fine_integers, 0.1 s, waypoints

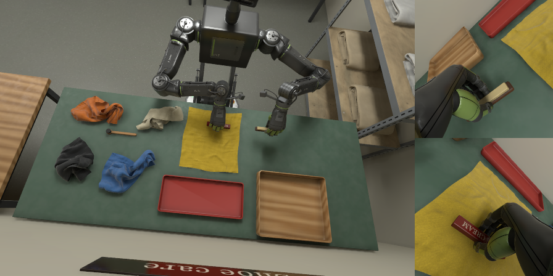R 462 12 21, -1 -1 -100, 100 7 -1, 17, tips 16 29 125, 21 60 126, 4 60 125, -12 59 122, -28 56 109. L 484 252 98, 0 0 -100, -100 6 0, 11, tips 15 -32 124, 21 -59 125, 4 -59 125, -13 -58 121, -27 -57 109. Base. Camera 899 -90 1005, -34 4 -94, -9 99 8
46175,1156,2129,21435,22966,-245,1659,1597,2855,12483,2089,6046,12572,372,5984,12543,-1218,5876,12207,-2807,5613,10946,48405,25249,9843,-21542,22838,-29,1148,1505,-3227,12410,2082,-5886,12464,443,-5863,12468,-1268,-5758,12090,-2712,-5687,10941,0,0,0

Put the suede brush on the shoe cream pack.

46195,1126,1755,21427,22955,-231,275,1645,4609,11984,2096,5226,12333,415,5609,12413,-1186,5621,12118,-2793,5701,10948,48308,25270,9706,-21673,22814,-61,0,1532,-4505,12005,2039,-5079,12164,382,-5536,12369,-1252,-5618,12036,-2794,-5778,10944,4,50,0
